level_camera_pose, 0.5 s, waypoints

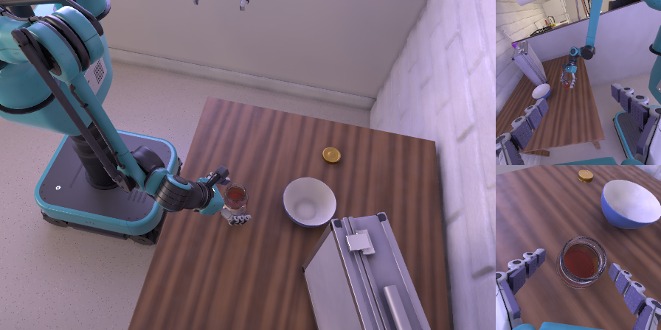R 35 965 479, 60 74 32, 47 0 -88, 116. L -36 643 889, -15 43 -89, -98 5 19, 116. Camera 1005, 6 85 52, 100 -7 0
R509741370560574532547500412116 L491661472485543411402505519116

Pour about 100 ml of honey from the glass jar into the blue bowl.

R509741370560574532547500412076
